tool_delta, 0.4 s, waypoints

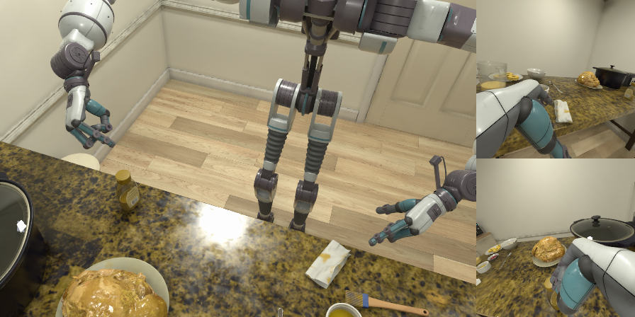R -334 744 752, 65 71 -27, -37 -1 -93, 0, tips 30 55 100, 26 59 154, 8 54 93. L 415 881 584, -70 69 16, 42 22 88, 84, tips 22 14 152, 22 -126 154, 9 -54 93. Camera 1871, 2 73 68, 100 -3 0

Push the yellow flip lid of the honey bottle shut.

R498488486500500500501t500500500i500500500m500500500 L500500501500500500501t500499500i500497499m500500500
